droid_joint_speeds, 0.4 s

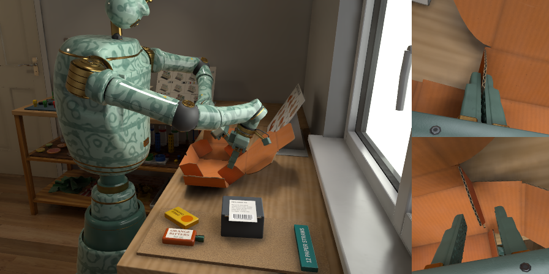R joints 76 3 -80 57 126 -122 94, 482 -23 99, -34 -1 -94, 2 -100 1, 36. L joints 87 51 -121 122 37 -75 124, 471 227 72, 65 0 -76, 2 -100 1, 2. Torso joints 349. Base. Camera 591 -1223 610, -16 93 -32, 99 17 1

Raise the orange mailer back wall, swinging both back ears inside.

[-0.14, -0.01, -0.02, 0.00, -0.18, 0.14, -0.09, 0.67, 0.00, 0.00, 0.00, 0.00, 0.00, -0.01, 0.00, 1.00, 0.000, 0.000, 0.000, 0.000]
